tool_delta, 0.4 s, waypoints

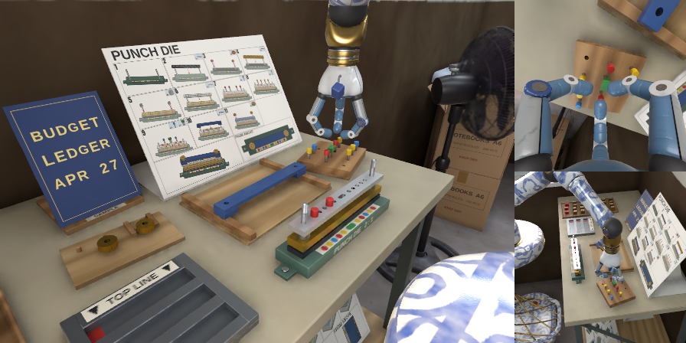R 167 249 668, 0 100 -1, -69 1 73, 22, tips 0 -19 133, 16 10 132, -16 10 132. Base. Camera 1126, -1 44 90, 100 2 0

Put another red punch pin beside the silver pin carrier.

R465522517498500497499t500500499i499499500m500500500 B500500500
